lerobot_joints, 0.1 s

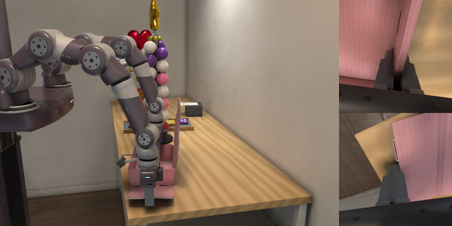R joints 10 55 37 63 0 25 -11, 490 -264 29, 0 0 -100, -3 100 0, 0. L joints -8 62 19 78 0 21 9, 490 132 31, -1 0 -100, -3 100 0, 13. Torso joints 788. Base. Camera 584 -1220 572, -3 97 -25, 100 2 -1
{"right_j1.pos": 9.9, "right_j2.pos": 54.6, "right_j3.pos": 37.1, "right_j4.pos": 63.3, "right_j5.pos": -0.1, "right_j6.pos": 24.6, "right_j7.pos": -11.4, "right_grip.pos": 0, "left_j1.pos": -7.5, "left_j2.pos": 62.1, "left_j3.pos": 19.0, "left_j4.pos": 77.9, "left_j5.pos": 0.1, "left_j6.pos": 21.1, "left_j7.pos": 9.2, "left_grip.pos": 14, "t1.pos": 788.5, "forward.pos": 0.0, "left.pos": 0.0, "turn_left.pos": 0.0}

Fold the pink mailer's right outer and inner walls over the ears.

{"right_j1.pos": 8.3, "right_j2.pos": 51.0, "right_j3.pos": 37.6, "right_j4.pos": 66.0, "right_j5.pos": 0.1, "right_j6.pos": 25.2, "right_j7.pos": -9.9, "right_grip.pos": 0, "left_j1.pos": -7.6, "left_j2.pos": 62.2, "left_j3.pos": 19.0, "left_j4.pos": 77.8, "left_j5.pos": 0.5, "left_j6.pos": 21.3, "left_j7.pos": 8.8, "left_grip.pos": 9, "t1.pos": 788.4, "forward.pos": 0.0, "left.pos": 0.1, "turn_left.pos": 0.0}
